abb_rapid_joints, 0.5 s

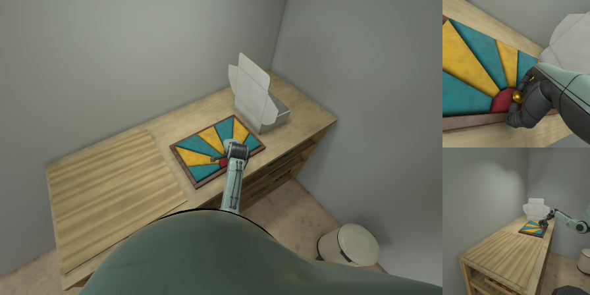R joints 25 8 96 8 -68 -14, 597 -195 37, 0 -1 -100, 98 -20 0, 22, tips 22 27 129, 23 85 130, 8 52 89, -14 48 79. Torso joints 763. Base. Camera 100 -19 872, 56 -15 -82, -27 -96 0
MoveAbsJ [25.5,8.3,95.8,8.4,-68.1,-14.4], vmax, fine, tool0;
g_MoveTo 22.0;
Set_thumb [22.4,27.5,129.0];
Set_index [22.8,84.7,130.0];
Set_middle [7.9,52.4,89.4];
Set_ring [-13.5,48.4,79.4];
Set_torso [762.6];
Set_base [0.0,0.0,0.0];

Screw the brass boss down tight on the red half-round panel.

MoveAbsJ [32.6,16.6,84.3,31.2,-80.9,-57.4], vmax, fine, tool0;
Set_index [22.8,84.7,130.1];
Set_middle [8.0,52.0,88.9];
Set_ring [-13.6,48.4,79.5];
